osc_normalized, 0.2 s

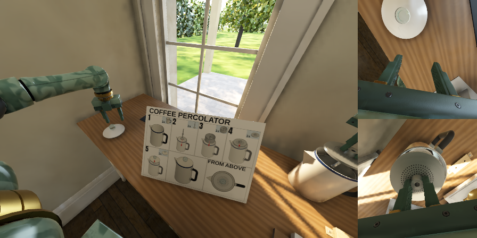R 564 -351 220, 0 1 -100, -72 -69 -1, 21. L 454 521 141, -1 -1 -100, 65 -76 0, 56. Base. Camera 152 35 517, 72 32 -62, 40 -91 0

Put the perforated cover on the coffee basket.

[0.000, 0.000, 0.000, 0.000, 0.000, 0.000, 1.00, 0.100, 0.243, -0.097, -0.004, -0.011, 0.061, -0.03, 0.000, 0.000, 0.000]
